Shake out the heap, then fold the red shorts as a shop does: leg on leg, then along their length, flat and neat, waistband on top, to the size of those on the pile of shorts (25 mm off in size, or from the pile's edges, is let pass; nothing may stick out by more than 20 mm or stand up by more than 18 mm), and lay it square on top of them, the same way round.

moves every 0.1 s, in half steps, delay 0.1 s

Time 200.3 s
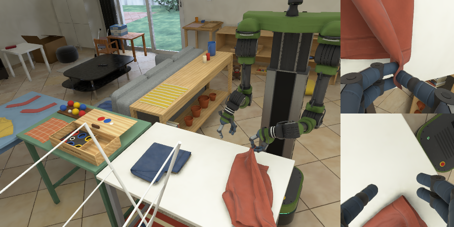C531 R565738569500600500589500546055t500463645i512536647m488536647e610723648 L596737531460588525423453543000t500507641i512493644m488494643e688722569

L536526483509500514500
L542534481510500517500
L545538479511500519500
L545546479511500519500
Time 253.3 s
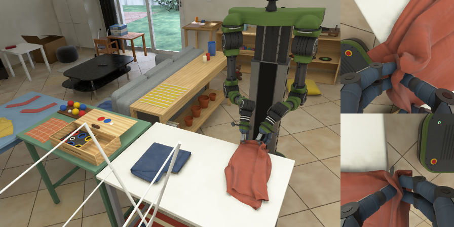C531 R595762578504600497547501588001t500492642i512510644m488510644e593723680 L616755560484598493411482457000t500508642i512491643m488492644e695722636

R501498502
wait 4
Rt500515492i500489495m500489495
Rt500499500i500502500m500502500
Rt500484503i500514502m500514502
Rt500481504i500516503m500516503
Rt500481503i500515502m500515502
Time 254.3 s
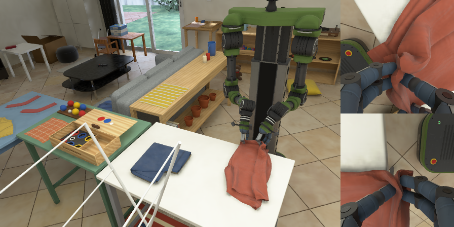C531 R595762578504600497547500588009t500487643i512514645m488513644e593723680 L616755559484598493411482457000t500508642i512491644m488492644e695722636

Rt500492501i500507501m500507501
Rt500499500i500502500m500502500
Ri500499500
hold
hold
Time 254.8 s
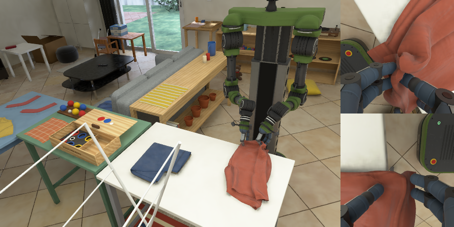C531 R595762578504600497547500588037t500473645i512526647m488526646e593723680 L616755559484598493411482457000t500508642i512491644m488492644e695722636

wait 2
R497490504
R495478504
R492468506
R489462505499500498500
R483460501496498495500
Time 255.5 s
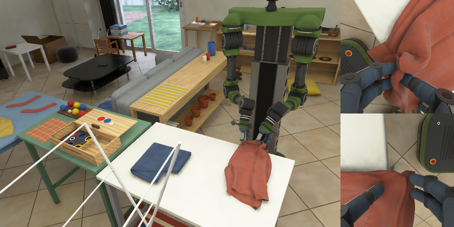C531 R594760579504600497547500588037t500473645i512526647m488526646e593723680 L616755559484598493411482457000t500508642i512491644m488492644e695722636

R475462494494496492500t500504500i500495500m500496500
R464466479491492486500t500512500i500488500m500488500 L498500501
R457470465489492485500 L496500500499502498500
R453476451488492484500t500507498i500494498m500494499 L491502500501504497500
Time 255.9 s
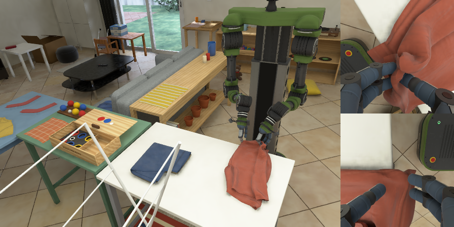C531 R590754577509599494545501589023t500480646i512519647m488520647e592723678 L616755559484598493411482457000t500508642i512491644m488492644e695722636

R459484444488492484500t500502500i500497500m500498500 L488504499
R466490441489492485500t500507497i500494498m500495498 L488506497503504496500
R477496440490492487500t500516493i500487495m500487495 L488508497503504496500
R485500439490494489500t500502500i500498500m500498500 L488508499502506495500
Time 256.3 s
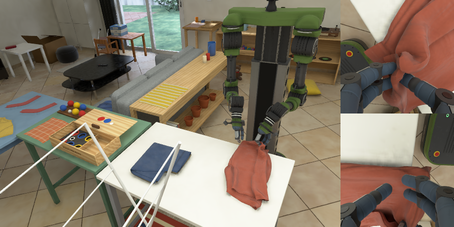C531 R585751569517598489542502591012t500485644i512514646m488515646e591722673 L615756559485599493410484459000t500508642i512491644m488492644e693722634

R492502440490494489500t500505498i500495498m500495498 L489510501500506496500
R496504440491494491500t500491505i500507503m500506503 L489512501500506496500
R501508440492494493500 L490514502501506497500
R506510442492496493500t500493503 L492514502503506496500
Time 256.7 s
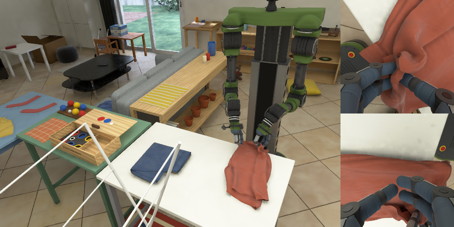C531 R583752560524596486538504592000t500492642i512508644m488509644e590721666 L613758559488599495409486461000t500508642i512491644m488492644e692723632

R510512445492496493500 L493514503503506496500
R511512453493496494500 L495514503
R512512459 L496514502501504497500
R508508474496498497500
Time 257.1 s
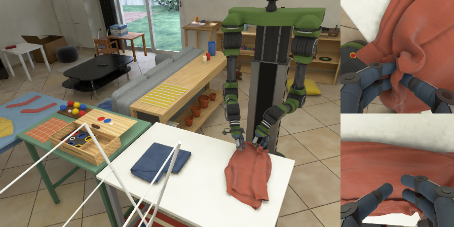C531 R584754551528595483536506593012t500485645i512514646m488514646e589720660 L612760559489599496407489464000t500508642i512491644m488492644e691723631

R505504487 L499504503
hold
hold
hold
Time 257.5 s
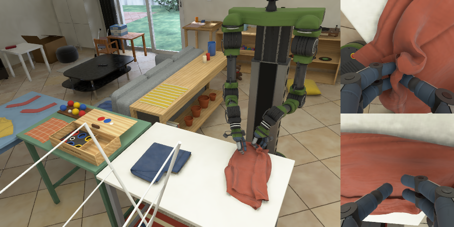C531 R585755547529594482536507593012t500485645i512514646m488514646e588719658 L612761559490599497407489465000t500508642i512491644m488492644e690723630

R505504491 L499500498
R509510481 L497502495
R514516469 L498504490
R517520461 L497506488
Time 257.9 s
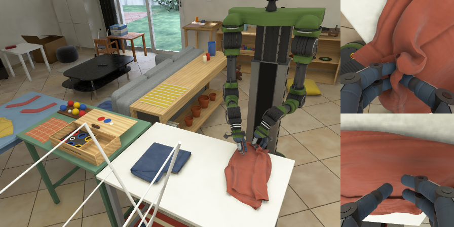C531 R585756546529594482536507593012t500485645i512514646m488514646e588719657 L611762559490599497407489465000t500508642i512491644m488492644e690723630

R517520461 L497506488
R515518466 L498506490
R511512477
L499502498
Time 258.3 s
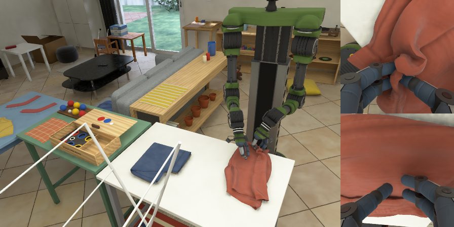C531 R588759539529594482536507593012t500485645i512514646m488514646e589717651 L611763556490599497407489465000t500508642i512491644m488492644e689723629

hold
hold
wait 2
L500504500
hold
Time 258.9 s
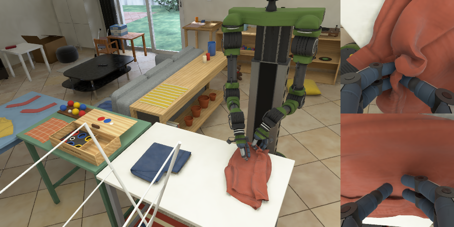C531 R588760538529594482536507593012t500485645i512514646m488514646e589717651 L611763556490599497407489465000t500508642i512491644m488492644e689723629

L501506502
hold
L501506502
hold
L501506502
hold
